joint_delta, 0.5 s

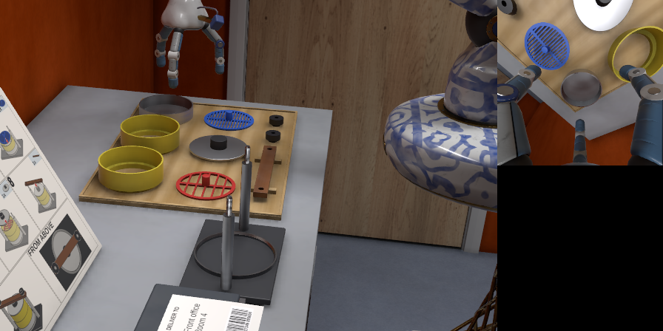R joints 3 48 -9 70 8 63 -37, 628 -85 924, -1 0 -100, 91 41 -1, 125, tips 0 -70 147, 61 35 147, -61 35 147. Torso joints 535. Base. Camera 309 1409 1459, 11 -89 -44, -99 -14 5

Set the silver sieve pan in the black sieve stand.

R521632479311528555612500t500500500i501500499m499500499 B500500500
